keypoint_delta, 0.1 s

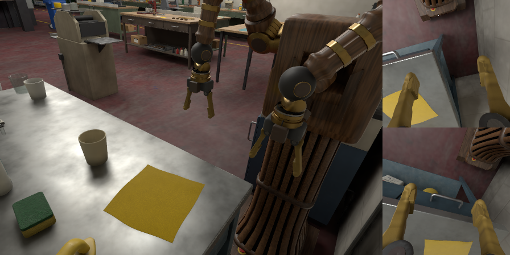R 43 385 762, 1 100 0, 83 -1 -56, 95. L 230 369 456, 0 100 0, 80 0 -60, 100. Camera 1335, 2 52 85, 100 -4 0

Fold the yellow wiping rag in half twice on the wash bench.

R491502439494499467504500531 L500500500
